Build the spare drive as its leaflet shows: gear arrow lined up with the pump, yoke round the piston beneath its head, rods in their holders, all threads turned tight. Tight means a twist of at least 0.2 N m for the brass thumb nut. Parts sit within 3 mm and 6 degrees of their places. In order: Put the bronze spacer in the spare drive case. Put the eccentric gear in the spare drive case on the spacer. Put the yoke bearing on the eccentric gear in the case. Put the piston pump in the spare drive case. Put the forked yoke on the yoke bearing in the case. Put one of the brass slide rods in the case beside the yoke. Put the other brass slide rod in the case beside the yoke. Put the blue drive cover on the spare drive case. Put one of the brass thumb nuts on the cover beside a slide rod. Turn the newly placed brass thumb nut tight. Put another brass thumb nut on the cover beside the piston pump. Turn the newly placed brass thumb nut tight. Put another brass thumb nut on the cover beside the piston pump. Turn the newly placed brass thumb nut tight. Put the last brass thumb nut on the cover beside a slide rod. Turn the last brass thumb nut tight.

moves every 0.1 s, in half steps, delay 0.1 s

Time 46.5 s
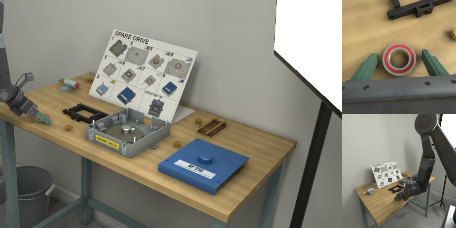C524 R397673615553570547566500425070e374542573

R500498497500500500460
R501500498500500500490
R501500498500500500490
R501500498500500500490
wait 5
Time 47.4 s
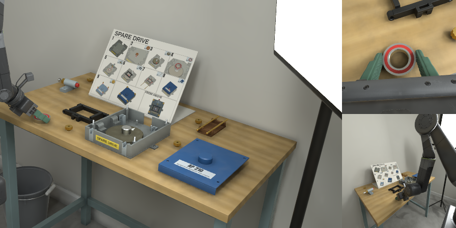C524 R397673615553570547567500425061e375542572

R498478499
R501454498
R507424495500502500500
R518406491500506500500
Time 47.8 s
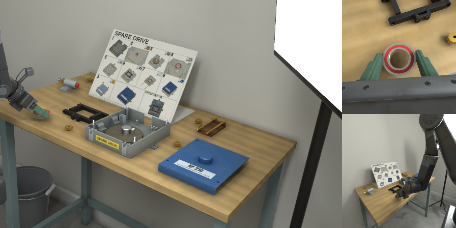C524 R397664615553571546566500425061e371535562

R545408483500514500500
R577424476500522500500
R601448470501528498500
R612468466501532498500
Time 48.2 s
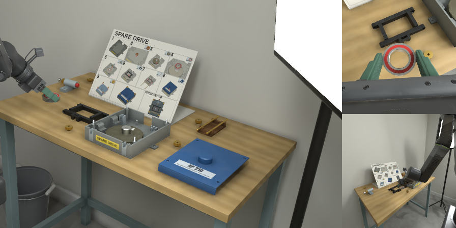C524 R413648610559571538554500416061e369527545

R616484464500534497500
R616492464500534497500
R616498464498534499500
R617500462498534499500
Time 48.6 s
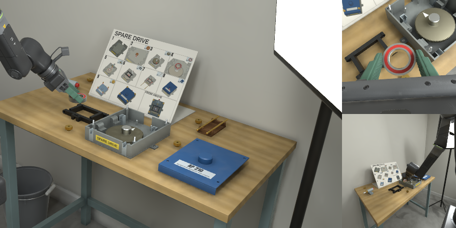C524 R438646603567571522532500405061e377528545

R616500461500534497500
R613500461500534497500
R609506463501532498500
R601518467500530497500
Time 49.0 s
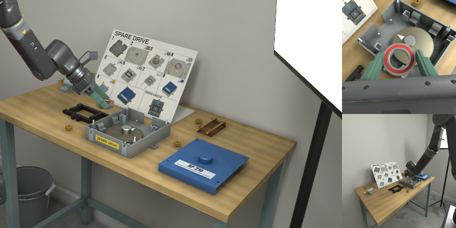C524 R463646595570571506508500400061e387533549

R583538473498526499500
R559554479498518499500
R532554487500510497500
R508546496
